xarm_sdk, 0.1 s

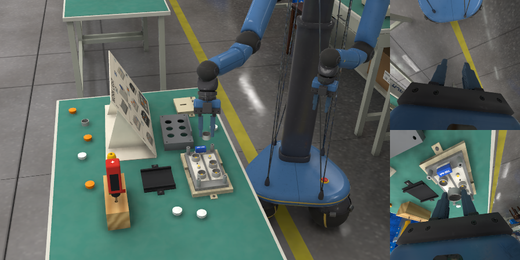R 679 -454 132, 42 3 -91, -9 100 0, 31. L 382 -6 94, 0 0 -100, 32 95 0, 38. Base. Camera 2086 -363 1089, -83 -8 -56, -10 99 1
right.set_servo_cartesian([678.8, -453.8, 131.9, -179.8, 25.0, -174.7])
right.set_gripper_position(281)
left.set_servo_cartesian([381.8, -6.4, 94.0, -179.9, 0.1, 161.2])
left.set_gripper_position(344)
base.move(0.0, 0.0, 0.0)

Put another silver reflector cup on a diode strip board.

right.set_servo_cartesian([678.7, -454.1, 131.7, -179.8, 25.0, -174.7])
right.set_gripper_position(248)
left.set_servo_cartesian([381.6, -6.7, 94.1, -179.9, 0.2, 161.3])
base.move(14.9, 14.6, -0.7)
